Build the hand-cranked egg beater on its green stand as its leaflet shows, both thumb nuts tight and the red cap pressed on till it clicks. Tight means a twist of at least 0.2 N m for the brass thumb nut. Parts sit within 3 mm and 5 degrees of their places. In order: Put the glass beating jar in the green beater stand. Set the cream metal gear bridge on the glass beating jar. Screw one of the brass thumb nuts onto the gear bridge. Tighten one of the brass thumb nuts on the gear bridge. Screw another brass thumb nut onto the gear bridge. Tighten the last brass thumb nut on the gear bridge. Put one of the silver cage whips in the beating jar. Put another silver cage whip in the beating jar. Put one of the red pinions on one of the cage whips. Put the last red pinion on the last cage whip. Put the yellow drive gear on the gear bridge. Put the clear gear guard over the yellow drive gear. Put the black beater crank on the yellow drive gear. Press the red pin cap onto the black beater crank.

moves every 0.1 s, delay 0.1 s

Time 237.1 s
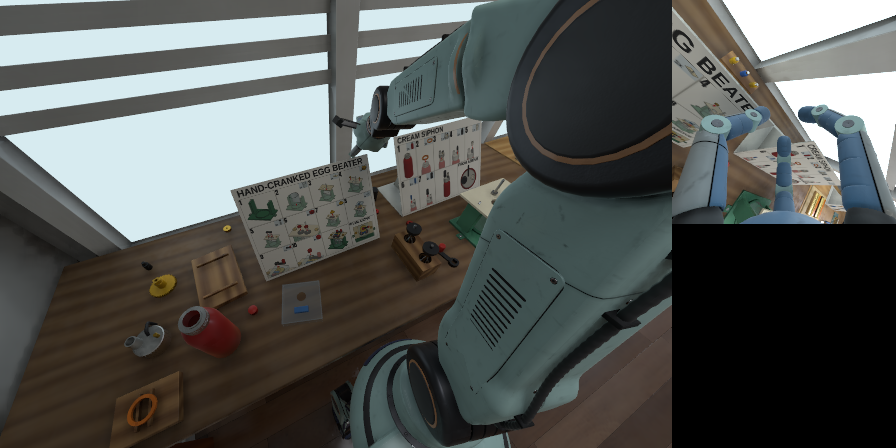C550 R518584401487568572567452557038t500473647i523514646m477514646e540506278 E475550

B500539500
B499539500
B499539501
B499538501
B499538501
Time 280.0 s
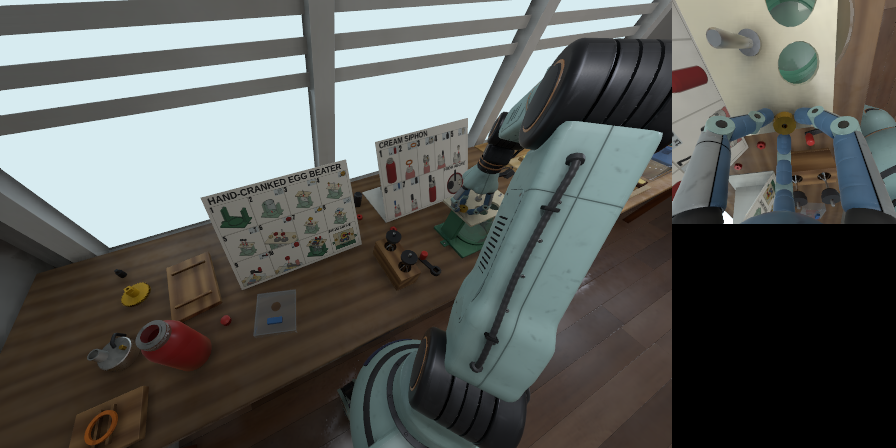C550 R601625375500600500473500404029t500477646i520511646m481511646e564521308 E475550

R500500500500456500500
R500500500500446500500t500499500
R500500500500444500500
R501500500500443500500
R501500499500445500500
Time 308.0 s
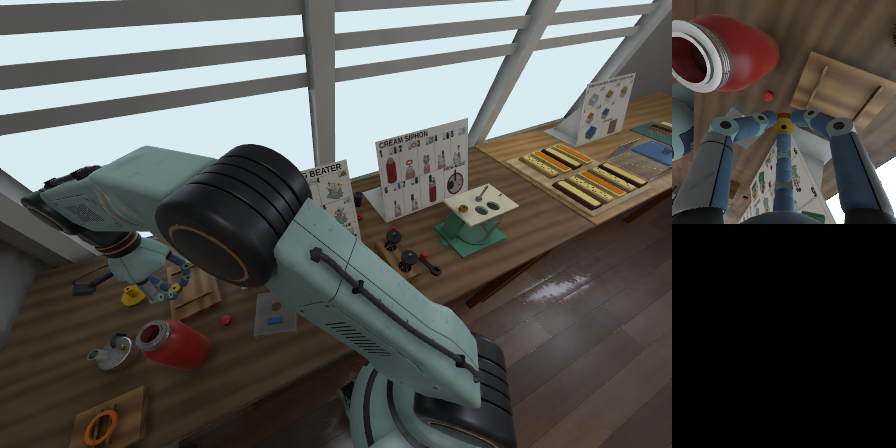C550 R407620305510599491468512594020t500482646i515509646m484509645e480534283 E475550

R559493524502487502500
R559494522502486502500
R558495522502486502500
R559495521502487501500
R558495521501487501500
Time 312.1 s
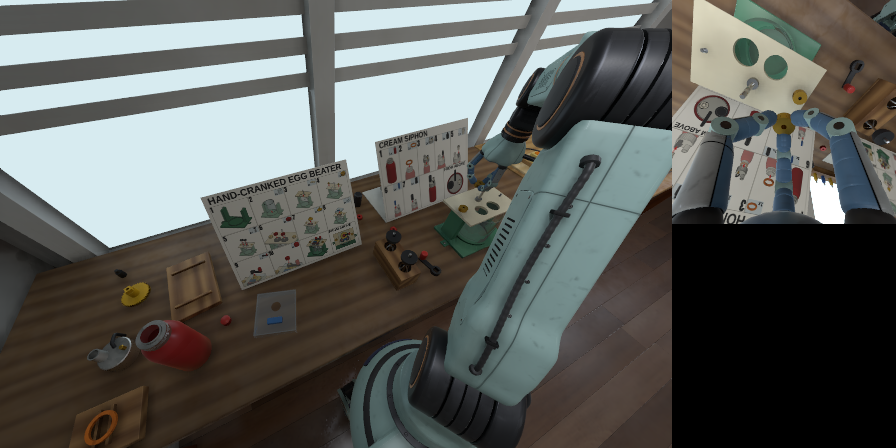C550 R607604380498600505406500465020t500482646i515509646m484509645e565519304 E475550

R560508523501486500500
R557514523501486500500
R548520520501488499500
R538524516501490499500
R523523510501494499500
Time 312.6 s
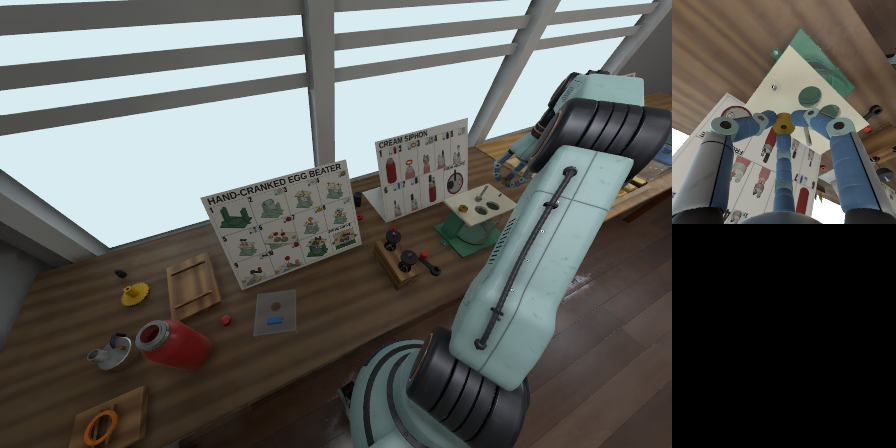C550 R635611391497600505418500443020t500482646i515509646m484509645e583539318 E475550

R512519505501497499500
R504510502
hold
Ri485494492m513492493
R500500500
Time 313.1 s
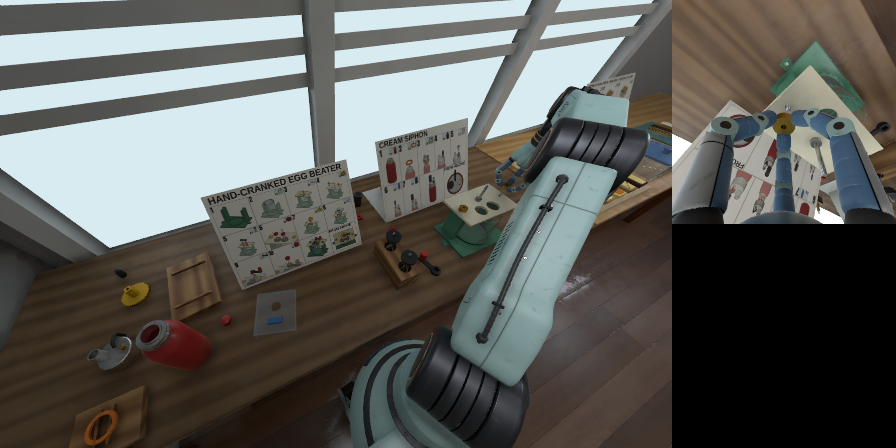C550 R640618393497600505420501440020t500482646i515509646m484509645e589547322 E475550

hold
R500500500
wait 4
Ri487494493
hold
hold
R499500498
R499501496500500499500
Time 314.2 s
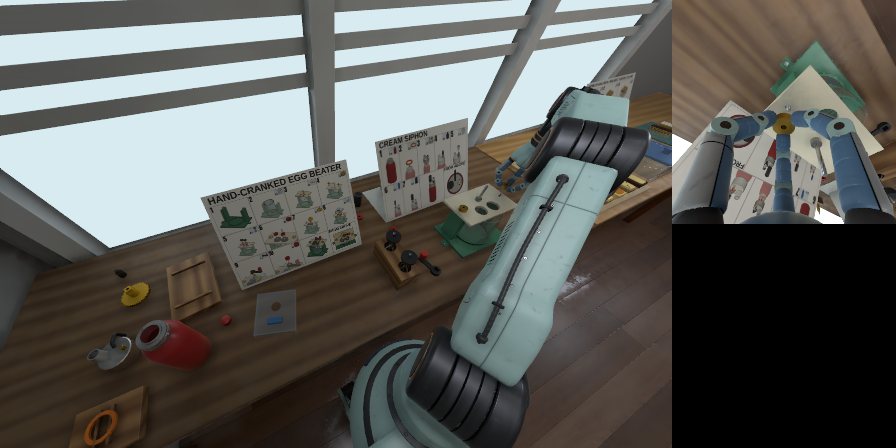C550 R640618393497600506420501440020t500482646i515509645m484508646e589546321 E475550

R499501495
R499503497501500499500
R500505499
R500505500
R500505500
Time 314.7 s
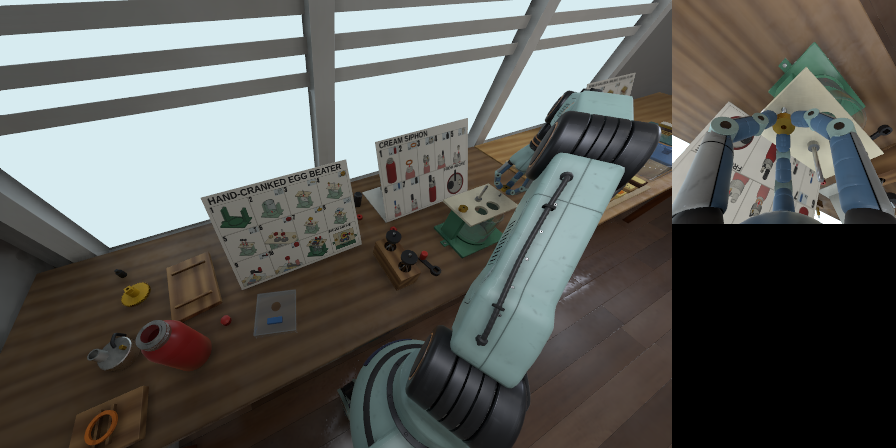C550 R640619392499600507420503440020t500482646i515509645m484508646e587544320 E475550

R499505500
R499505500i487493493m514493493
R500505500
R500505500
R500505500
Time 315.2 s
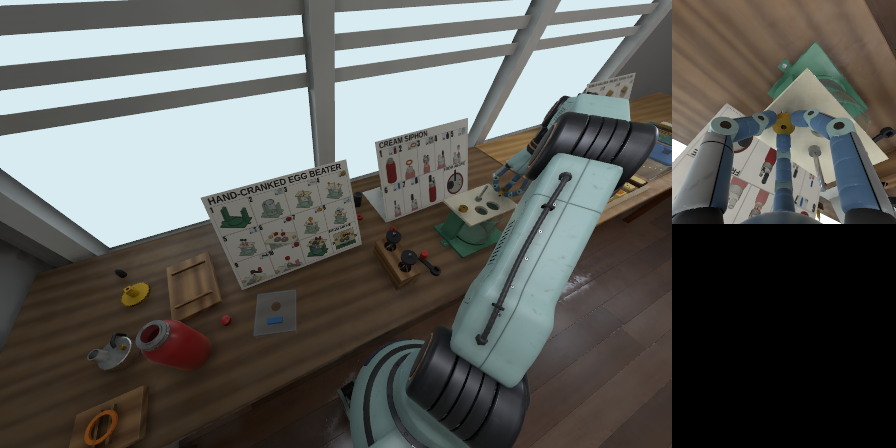C550 R640622392499600507420503440019t500482646i515509645m484509646e587544320 E475550

R500505500
R500505500
R500505500
hold
R500500500
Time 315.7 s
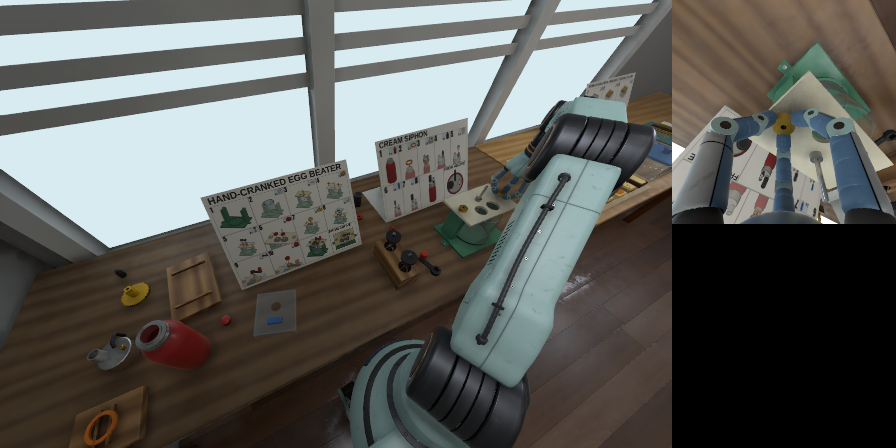C550 R640624392499600507420503440019t500482646i515508645m484508646e588545321 E475550

hold
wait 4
R499500499499525500500
R499500499499550500500t499513494i482491490m519490490
R499500500500560499500t499514493i481491489m520489488
R499500500500559499500t499515493
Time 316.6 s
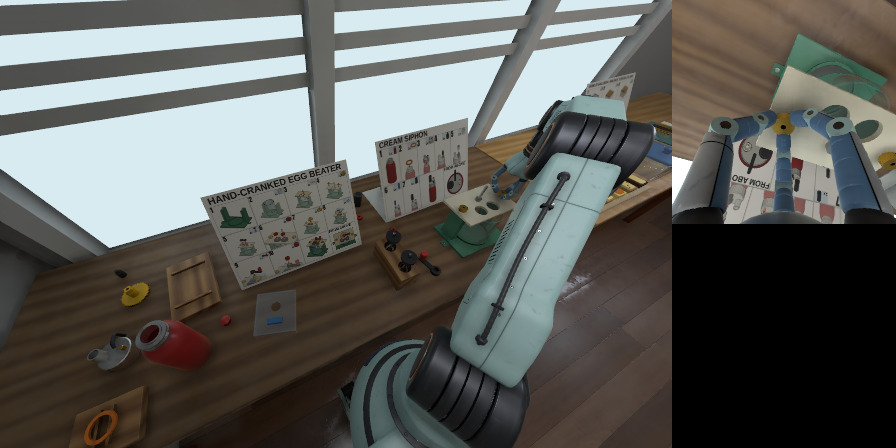C550 R640624392502600506401503483019t500482646i515508645m484509646e587544321 E475550

R499500500500559500500t499514493i480491489
R499500500500559500500
R499500500500559500500
R499500500499561500500
R499500501499560500500
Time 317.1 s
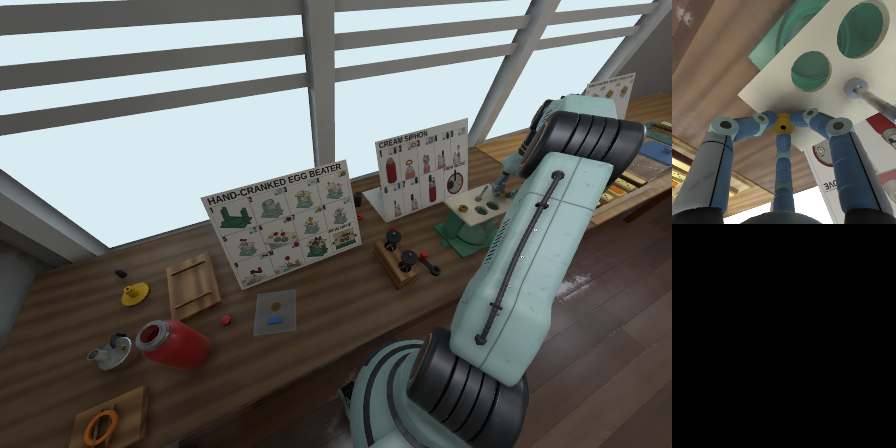C550 R639625392506600501441503581019t500482646i514508645m484508646e585544322 E475550

R500500501500560500500
R500500500500560500500
R500500500500561500500
R500500501500560500500
R500500501500559500500
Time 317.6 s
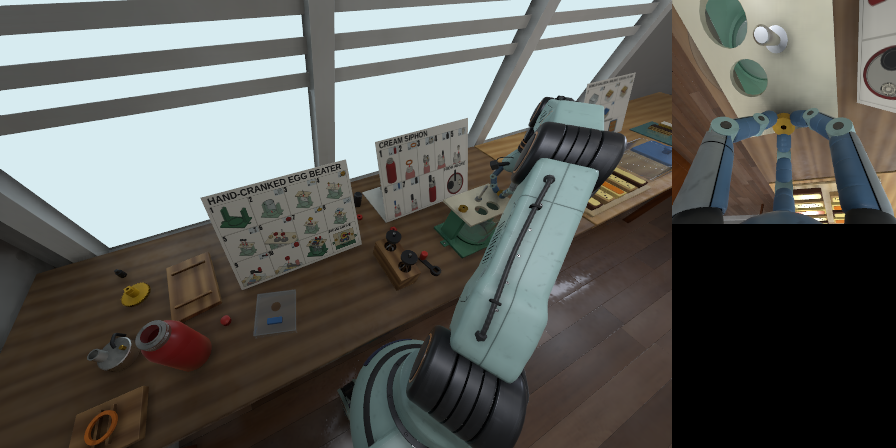C550 R639625392504600495538503593019t500483645i515508645m484509646e587550325 E475550

R500500500499560500500
R500500500499559500500
R501500500500561499500
R501500500500560499500
R500500500500560500500
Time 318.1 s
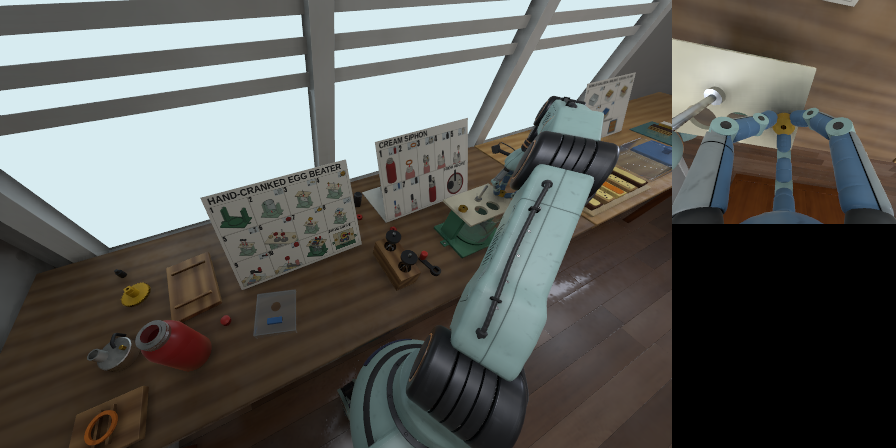C550 R640625392497600494600503507019t500483645i515508645m485509646e590554326 E475550

R500500500500559500500t499514494i480492489m520488488
R500500499500560500500
R500500499500559500500
R500501499500560500500
R500501499499561500500t499510495i485494492m515490491
